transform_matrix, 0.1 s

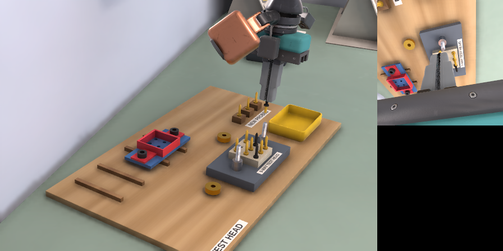R 584 254 134, 0 11 -99, -100 -1 0, 3. Camera 200 1178 575, 46 -76 -46, -84 -53 5
matrix: 0.014 -1.000 -0.004 0.584 -0.993 -0.014 0.114 0.254 -0.114 0.002 -0.993 0.134; gripper: 0.003

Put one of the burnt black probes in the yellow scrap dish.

matrix: 0.014 -1.000 -0.008 0.570 -0.968 -0.015 0.252 0.186 -0.252 0.004 -0.968 0.128; gripper: 0.000
